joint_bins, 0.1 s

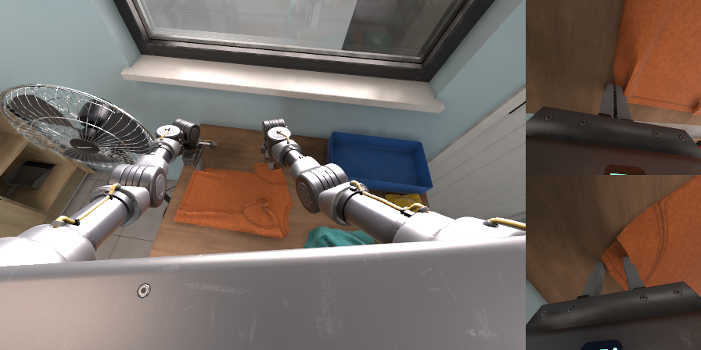R joints 39 -15 -13 35 13 -75 109, 597 -68 27, 0 0 -100, -98 20 0, 34. L joints 42 3 -7 30 -26 -77 -74, 597 245 14, -12 3 -99, -97 20 12, 2. Torso joints 882. Base. Camera 114 -4 800, 48 -3 -88, -6 -100 0

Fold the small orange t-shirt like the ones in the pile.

128 128 128 128 128 128 128 79 128 128 128 128 128 128 128 11 128 128 128 128
